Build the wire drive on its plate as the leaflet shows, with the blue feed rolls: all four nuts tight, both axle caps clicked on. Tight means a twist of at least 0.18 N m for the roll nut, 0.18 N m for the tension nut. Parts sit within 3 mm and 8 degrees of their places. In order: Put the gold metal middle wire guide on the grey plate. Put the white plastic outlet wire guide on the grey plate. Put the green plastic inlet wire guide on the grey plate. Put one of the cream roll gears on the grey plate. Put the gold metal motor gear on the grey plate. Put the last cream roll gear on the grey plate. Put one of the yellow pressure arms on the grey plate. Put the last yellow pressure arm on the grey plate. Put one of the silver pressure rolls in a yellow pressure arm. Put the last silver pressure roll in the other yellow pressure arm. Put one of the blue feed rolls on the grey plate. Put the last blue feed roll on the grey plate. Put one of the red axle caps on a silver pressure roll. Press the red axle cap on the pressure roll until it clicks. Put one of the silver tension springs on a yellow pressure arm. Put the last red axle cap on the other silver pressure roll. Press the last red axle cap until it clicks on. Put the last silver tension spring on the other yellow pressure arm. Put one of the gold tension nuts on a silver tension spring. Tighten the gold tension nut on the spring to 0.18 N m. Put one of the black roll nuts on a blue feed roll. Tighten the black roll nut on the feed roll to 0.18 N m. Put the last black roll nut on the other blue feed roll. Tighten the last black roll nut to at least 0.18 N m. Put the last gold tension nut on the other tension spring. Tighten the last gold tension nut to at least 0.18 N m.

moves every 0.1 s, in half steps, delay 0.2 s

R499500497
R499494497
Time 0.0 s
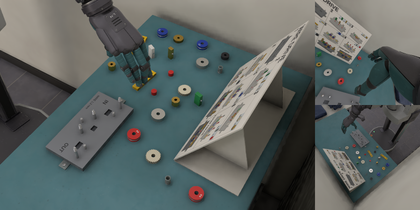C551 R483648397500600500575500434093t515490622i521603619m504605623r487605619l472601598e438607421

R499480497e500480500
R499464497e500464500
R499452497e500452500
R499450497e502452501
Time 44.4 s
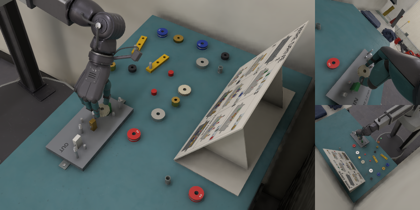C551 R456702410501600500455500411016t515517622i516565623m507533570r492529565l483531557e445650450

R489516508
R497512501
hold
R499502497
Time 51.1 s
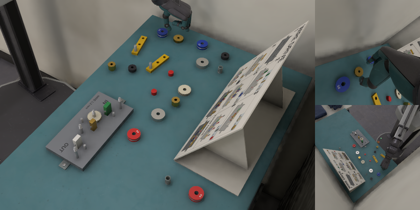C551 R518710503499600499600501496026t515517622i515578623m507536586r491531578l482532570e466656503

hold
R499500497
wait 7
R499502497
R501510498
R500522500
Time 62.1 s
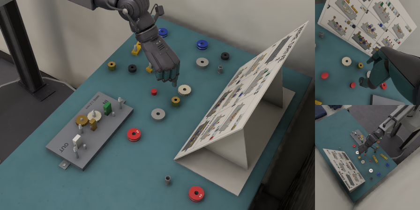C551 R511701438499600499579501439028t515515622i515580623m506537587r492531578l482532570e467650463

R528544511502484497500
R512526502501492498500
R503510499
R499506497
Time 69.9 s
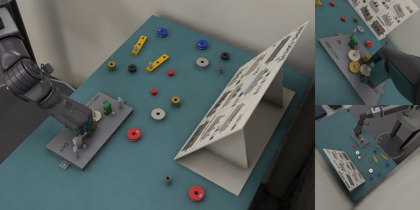C551 R447715400500600500598500479014t515523622i515571623m507533570r492529564l483531556e406660423

R501500498t500499500r500500499
R501498498t500499500i500501500r500500499
R501490498t500498500
R500478500500502500500i500501500
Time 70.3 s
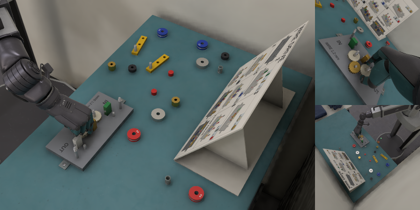C551 R447715400500600501598500479017t515521622i515573623m507533570r493529564l483531556e406660423

R503454504500504500500t500496500i500504500m500500502r500500501l500500501
R507434513500506500500t500493500i500508500m500500506r499501507l499500506
R515438534501518503500t500491500i500511500m500500509r499501506l500499507
R529454555501532503500t500489500i500512499m499502509l499500510
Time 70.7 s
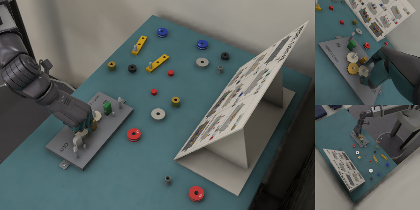C551 R447708401500600501597500477021t515518622i515575623m507533571r493529565l483531557e406653425

R556476568501546503500t500489500i500512499m499503509r500501503l500500504
R580492575503556504500t500488500i500511498m499503508r500501503l500500503
R594500582503560504500t500488500i500511498r500501503l500501502
R592500590501560503500t500488500i500510497m500501503r499501503
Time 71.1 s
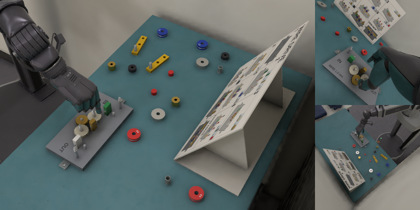C551 R458700415498600502585503447044t515504622i515591622m506535583r492530573l482531565e417647443

R578500601502558501500t500490500i500509498r499501503l500501502
R564500611501556498500l500501502
R543500623501556498500r500500502l500501502
R528500630500556500500l500501502
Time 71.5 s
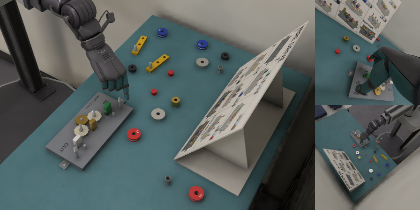C551 R473700433497600504560505420062t515492622i515602619m506536586r491531576l482532567e435647467

R509500631502558501500
R497500629502558501500l500500502
R497500624502558501500
R509502620502560501500
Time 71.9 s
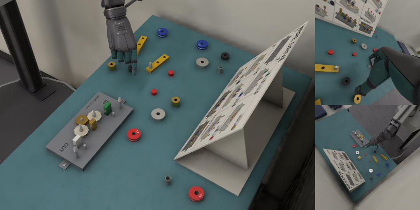C551 R478700461500600504522503403065t515490622i515603619m506536586r491531578l482533569e445647494

R523508607503556502500
R531516593503550502500
R526532568503538502500
R520546546503526502500
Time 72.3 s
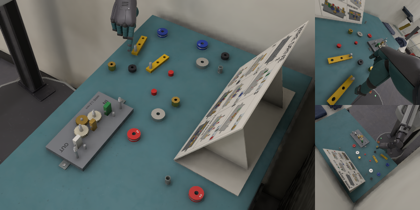C551 R482701488502600502477503403065t515490622i515603619m506536586r491531578l481532570e458648514

R511542525504516500500
R506524510504508500500
R502510501
hold
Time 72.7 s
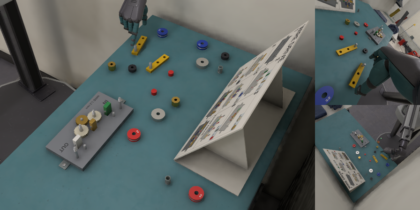C551 R484708495503600503465504406065t515490622i515603619m506536586r491531578l481532570e465654519

R499502497
hold
hold
hold
R500514496
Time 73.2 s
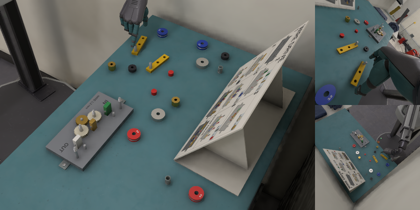C551 R484709495502600504464505407065t515490622i515603619m506536586r491531578l481532570e465655519

R498528495
R499542497
R499548497
R499538497
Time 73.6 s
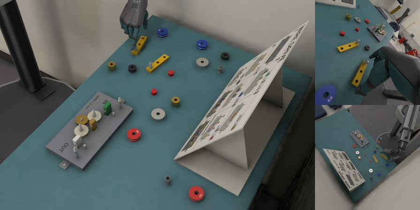C551 R484714495502600504465505407065t515490622i515603619m506536586r491531578l481532570e465659519

R499520497t500502500i500498501
R499508497t500505500i500495502
Rt500509500i500492502
Rt500510500i500501500
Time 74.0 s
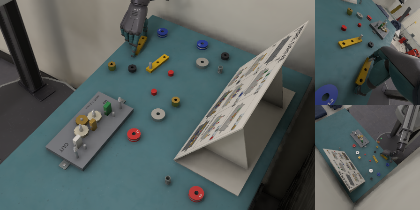C551 R484720495502600504464504407061t515493622i515601619m506536586r491531578l481532570e465664519

Rt500503501i500496501l501500500
Rt500508502i500488503m500499497r500499496l501499498
Rt501514502i501478504m500498496l502499496
Rt501519502m500498496r500499496
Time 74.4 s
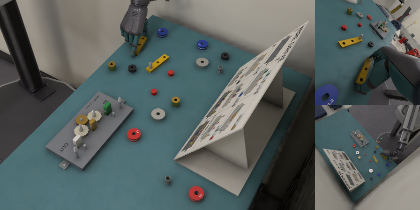C551 R484720495502600504465505407058t515494622i515600620m506536586r491531578l482532570e465664519

R501500498t501521501m500498496r500499496l502500496
Rm501498496r500499496l502500496
Rm501499496r500499496
Ri500484503m501499496r500499496l501499496
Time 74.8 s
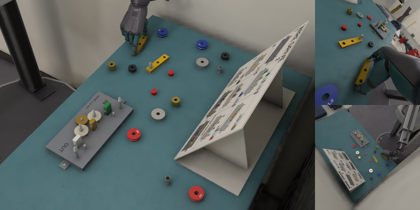C551 R484720495502600504465505407056t515494622i516597620m506533581r492530573l483531564e465664519

Rm500499496r500499496l500499496
Rm500499496r500499496
Rt501520502m500499496r500499496l500500498
Rm500499496r500500496l500501498
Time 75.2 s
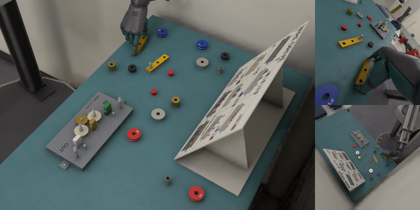C551 R484720495502600504465504407056t515494622i515597620m507532576r492529569l483530559e465664519

hold
Ri501486502m500500497r500500497
R498492495500498500500
R497478489500494500500m500501498r500500497
R494448474500482500500
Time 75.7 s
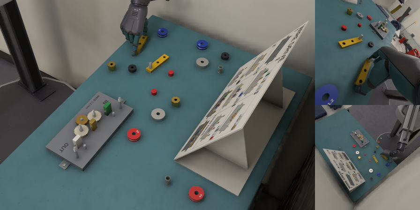C551 R484719494502600504465504406055t515494622i516597620m507532571r492528565l483531557e465663519

R489424455500466500500
R483416436500452500500
R481426423500442500500
R493454414500436500500
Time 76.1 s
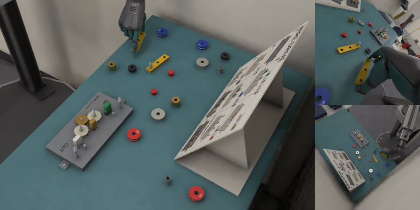C551 R482708488501600504482504402055t515494623i516598620m507532570r492528564l483531556e457651512

R506478407501432498500
R518494398499430497500
R520498390499430497500
R510502389499432497500
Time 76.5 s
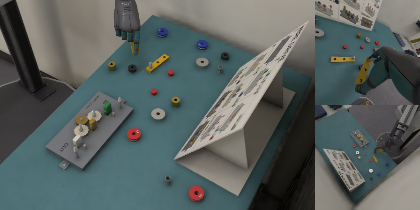C551 R482699467498600505535505406055t515494623i516598620m507532570r492528564l483531556e446646495

R493500390499432497500
R474500396499432497500
R456500402499432497500
R439502417499432497500
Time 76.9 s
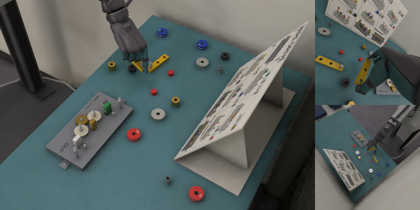C551 R482699448496600504571505430055t515494623i516598620m507532570r492528564l483531556e437646470

R428500428499432497500
R431500434500432500500
R442500435500432500500
R458502428500432500500
